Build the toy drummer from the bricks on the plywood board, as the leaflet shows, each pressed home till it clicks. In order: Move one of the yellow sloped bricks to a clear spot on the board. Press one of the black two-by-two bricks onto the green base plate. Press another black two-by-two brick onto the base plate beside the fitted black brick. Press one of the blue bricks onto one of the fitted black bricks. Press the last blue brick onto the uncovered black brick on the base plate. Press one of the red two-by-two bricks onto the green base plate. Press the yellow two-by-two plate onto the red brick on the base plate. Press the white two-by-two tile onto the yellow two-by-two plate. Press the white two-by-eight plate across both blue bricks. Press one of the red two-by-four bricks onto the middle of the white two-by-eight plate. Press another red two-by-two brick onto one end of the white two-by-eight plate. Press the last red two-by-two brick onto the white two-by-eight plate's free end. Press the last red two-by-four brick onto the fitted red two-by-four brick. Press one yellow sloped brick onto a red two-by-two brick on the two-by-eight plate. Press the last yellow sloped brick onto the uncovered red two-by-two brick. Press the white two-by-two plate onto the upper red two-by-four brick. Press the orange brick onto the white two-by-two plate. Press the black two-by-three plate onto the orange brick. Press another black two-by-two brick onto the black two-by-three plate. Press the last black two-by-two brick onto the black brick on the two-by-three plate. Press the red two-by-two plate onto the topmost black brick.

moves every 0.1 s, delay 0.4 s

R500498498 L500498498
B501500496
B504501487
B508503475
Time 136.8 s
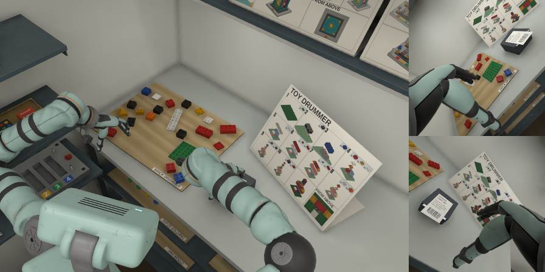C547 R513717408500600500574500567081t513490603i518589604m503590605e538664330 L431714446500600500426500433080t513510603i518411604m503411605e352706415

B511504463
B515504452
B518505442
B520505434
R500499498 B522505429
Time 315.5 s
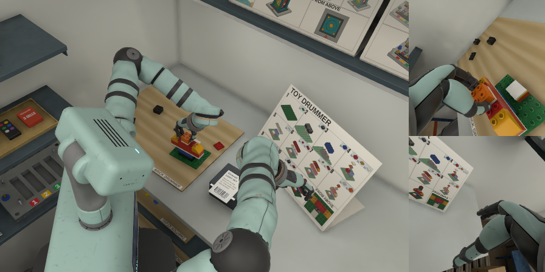C547 R551703391500600500599500511081t513490603i518589604m503590605e513640318 L482755490500600500582500442026t513481604i517443605m504442605e440676492

L499498499t500501500i500499500m500499500
Li500499500m500499500
L498497499t500501500i500498500m500498500
Lt500502500i500498500m500498500
Lt500505500i500495500m500494500
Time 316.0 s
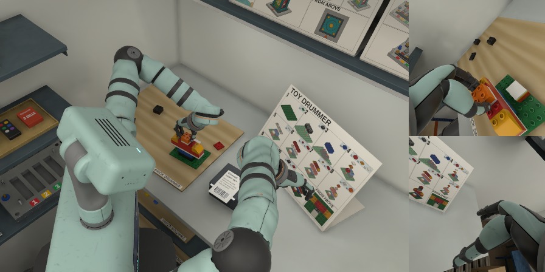C547 R551703392500600500599500511081t513490603i518589604m503590605e513639318 L482755490500600500582500442027t513482604i517443605m504442605e441674491

L499496499i500495500m500494500
L499492499t500503500
L499484499i501497500
L498477498t500499500
L498483498
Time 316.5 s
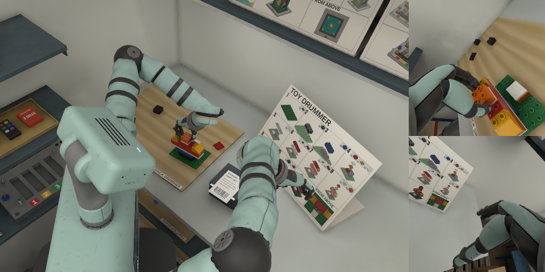C547 R551703392500600500599500511081t513490603i518589604m503590605e513639317 L482754490500600500582500442033t513485604i517439605m504439605e441673491

L499493499
hold
hold
hold
hold
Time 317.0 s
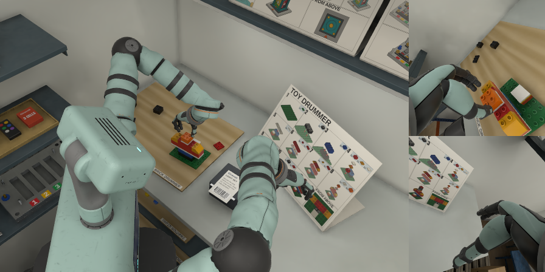C547 R551703391500600500599500511081t513490603i518589604m503590605e513639317 L482747490500600500582500442040t513487604i518434605m504434605e441664487

Lt500501501i500499501m500501500
Lt500506501i499493502m500509496
Lt500514501i497485501m500522483
Lt500519499i495481499m501527467
Lt500518498i496484497m502520463
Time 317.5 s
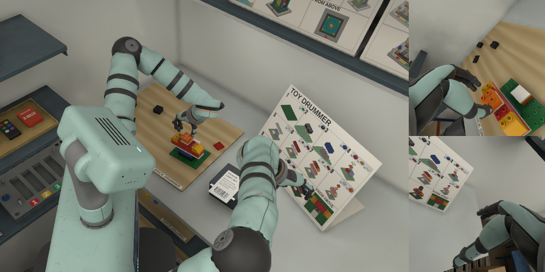C547 R551703392500600500599500511081t513490603i518589604m503590605e513639317 L482748490500600500582500442040t513487604i518434605m504434605e441664488

hold
Lm500501489
Lm500500496
Lm500500498
hold
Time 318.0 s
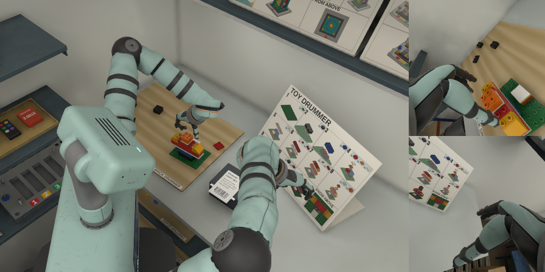C547 R551703392500600500599500511081t513490603i518589604m503590605e513639317 L482747490500600500582500442056t513507604i514413605m505463570e441664488

L494497502500499500500t500495501i500510499
L486495508500497500500t500491500i499516492
L476499516500494500500t500489495i500516488
L467508522500491500500t500487488i500511488
L462515526500490500500t500489487i500503494
L461518527501490500500t500492493i500500499
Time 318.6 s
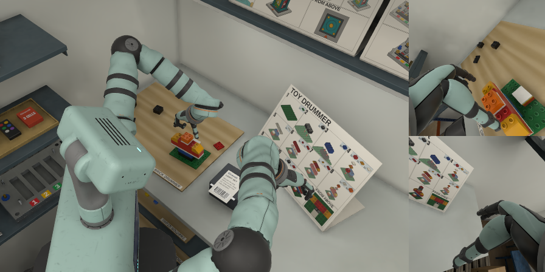C547 R551703392500600500599500511081t513490603i518589604m503590605e513639317 L481747491500600500582500443055t513508604i513417604m505463563e441663487

L461518527501489500500t500497501i501505499m500500499
L461518527501489500500t500501500i500501499m500501500
L461518526500490500500t500498499i500502500m500500499
L461517526500490500500t500491496i500505499m500500498
L461517527501490500500t500498497i500499500m500499500
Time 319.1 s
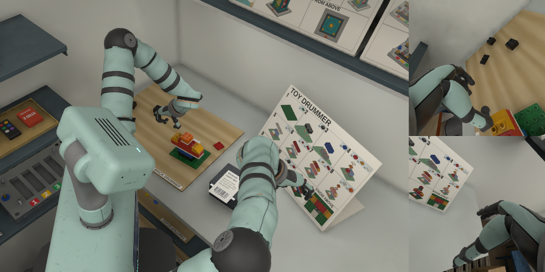C547 R551703392500600500599500511081t513490603i518589604m503590605e513639317 L462755504500600500591500458031t513491593i513431592m505463563e439654482

L461518526501490500500t500498499i501503499
L461519526501490501500t500503499i500497500m500500501
L462519527501490501500
L465519524501491500500
L472521518501493500500
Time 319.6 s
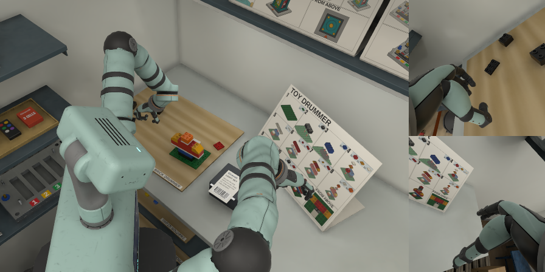C547 R551703391500600500599500511081t513490603i518589604m503590605e513639317 L441765519501600499597499477024t513486591i513435591m505463561e437658484

L482517511501495500500
L492507504
L498500499500500500500
hold
hold
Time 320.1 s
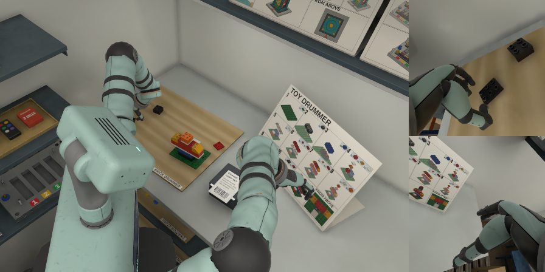C547 R551703392500600500599500511081t513490603i518589604m503590605e513639317 L423777532500600500600500494028t513488590i513433591m505463562e436670490

L500505499
L500511499t500498500i500503500
L500510499t500495500i500505500
L500507499
Li500505500
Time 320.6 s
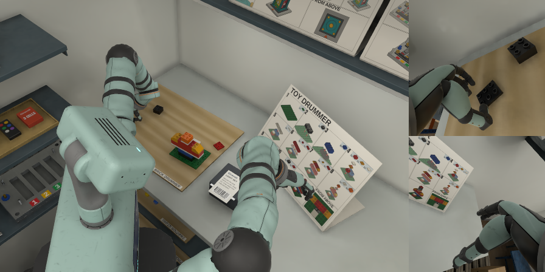C547 R551703391500600500599500511081t513490603i518589604m503590605e513639317 L422778532500600500600500495028t513489590i513433591m505463562e436672490

L499500498t501498500i501505500
hold
Lt500499500i500504501
Lt500497500i500500501
Lt500500499i500501500
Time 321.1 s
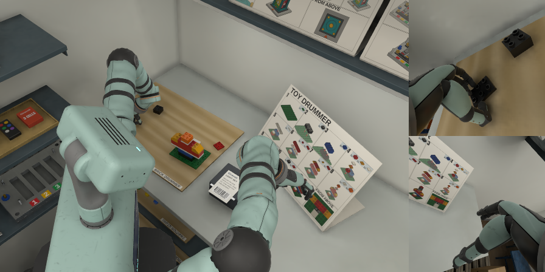C547 R551703392500600500599500511081t513490603i518589604m503590605e513639317 L422783532500600500600500495020t513484590i514439591m505463562e435677492

L500499499t500498499i500504498m500500498
Lt500496499i501506498m500500497
hold
L499498499t501494499i501507498m500500497
L499497499
L501490498m500500497
L505482495500502500500t500494498
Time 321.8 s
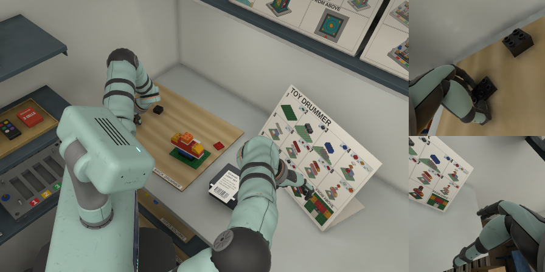C547 R551703392500600500599500511081t513490603i518589604m503590605e513639317 L422783532500600500600500495017t514482590i514442591m505463560e435677492

L516478486500505500500
L527477477500507500500m500500498
L533477473500509500500
L535477472500510500500
L536478473500510500500m500499498
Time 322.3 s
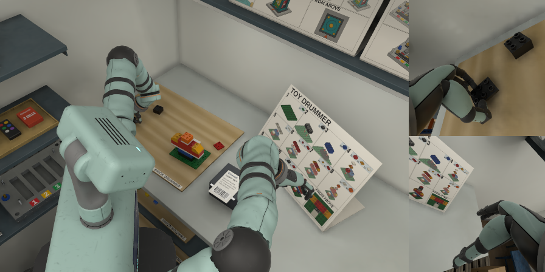C547 R551703392500600499599500511081t513490603i518589604m503590605e513639317 L423779531500600500600500493016t514482591i514442591m505463556e436673491

L536478473499509500500
L535478473499509500500
L535477472499510500500
L535477472499510500500
L536477472500509500500e499499499
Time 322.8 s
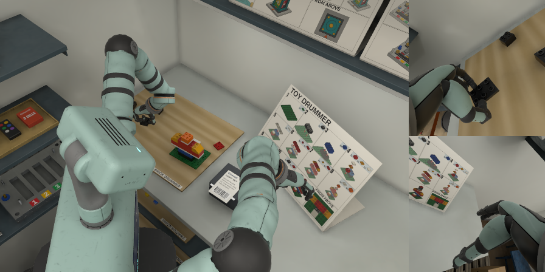C547 R551703391500600500599500511081t513490603i518589604m503590605e513639317 L441768518500600501597500476016t514482591i514442591m505463554e437660486

L536478472500509499500
L536478472499510499500
L535478472499510500500
L534481474499509500500
L526493480499507500500
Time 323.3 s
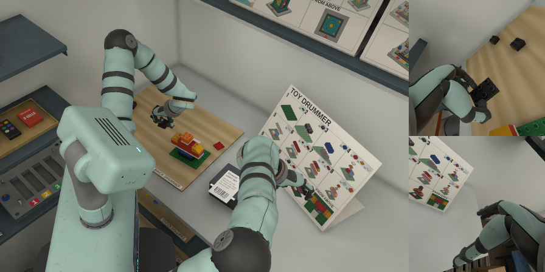C547 R551703391500600500599500511081t513490603i518589604m503590605e513639317 L461756504500600501591501459017t514481591i514442591m505462553e438655483

L516506486500504500500
L508507493
hold
hold
hold
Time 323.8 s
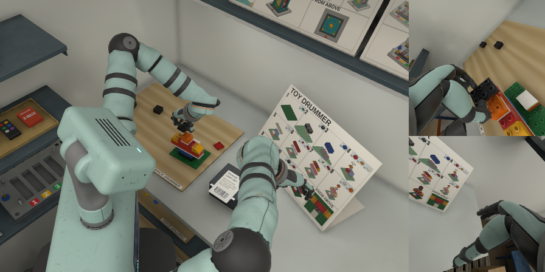C547 R551703391500600500599500511081t513490603i518589604m503590605e513639317 L480747491500600500583500444017t514481591i514442591m505462553e440661486

hold
hold
L499501499500501499500
L499504499
L498504499500501500500
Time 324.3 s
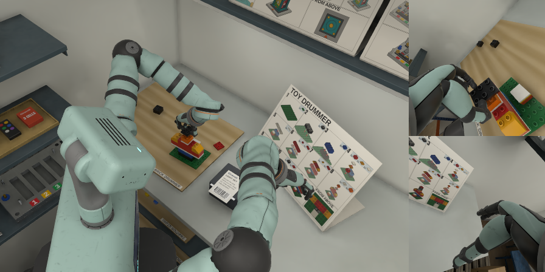C547 R551703392500600500599500511081t513490603i518589604m503590605e513639317 L482749490500600500582500443017t514481591i514442591m505462553e441668489

L498503499
L499502499
L499502499
L499502499
L499501499
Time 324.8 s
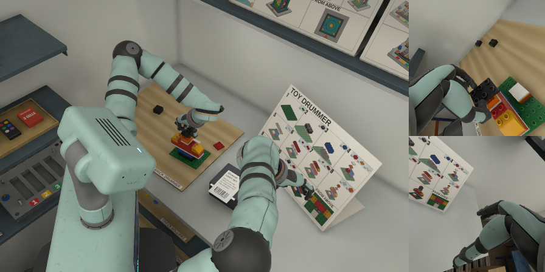C547 R551703392500600500599500511081t513490603i518589604m503590605e513639317 L482751490500600500582500442017t514481591i514442591m505462553e441669489

L498501499
L498502499
hold
hold
hold
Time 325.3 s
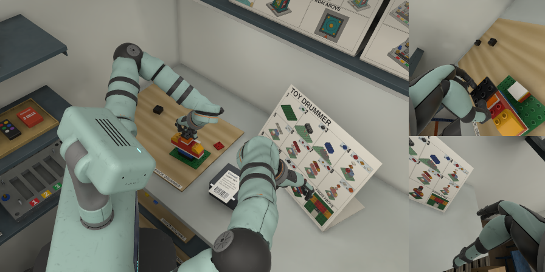C547 R551703391500600500599500511081t513490603i518589604m503590605e513639317 L482753489500600500582500442017t514481591i514442591m505462553e441671490

L499499499t499495498i501506498
Lt500498499i501503499
Lt500501500i500499500
L499498499
Lt500503500i500498500
L499497499t500503500i500498500
L499493499t499505500i499496500
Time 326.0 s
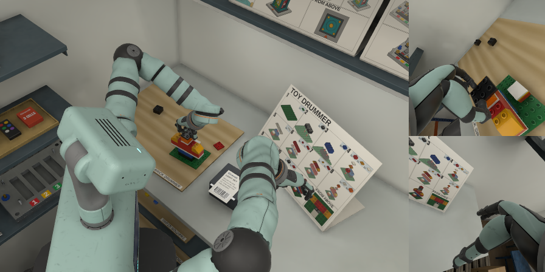C547 R551703392500600500599500511081t513490603i518589604m503590605e513639318 L482753489500600500582500442017t514481591i514441591m505462553e441672490

L500489499t500498500i500503500m500501509
L500491499t500495500i500505500
L499494499t500495500i500505500m500501508
Lt500495499i500504500
Lt500497500
Li500502500
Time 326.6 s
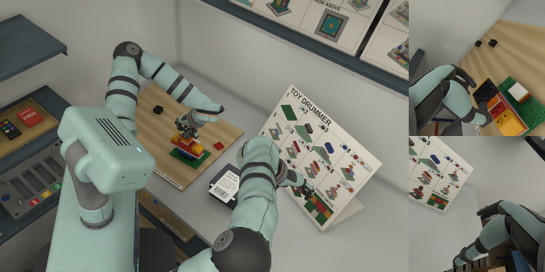C547 R551703392500600500599500511081t513490603i518589604m503590605e513639317 L483751489500600500581500442020t514485591i514440591m505463557e441669490

L499500499t500498500
L499503499t500501500
L498506499t500498499i500504499m500500499
L498506499t501500500i500501500m500499500
L499505499t500497499i500502499m500500499
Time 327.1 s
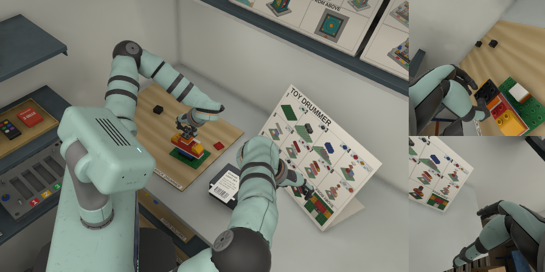C547 R551703392500600500599500511081t513490603i518589604m503590605e513639317 L483750490500600500582500442011t514478591i514445591m505464562e441668489

L499505499t501496499i501504499m500500498
L499506499t501495499i501505499m500500497
hold
Lm500500497
hold
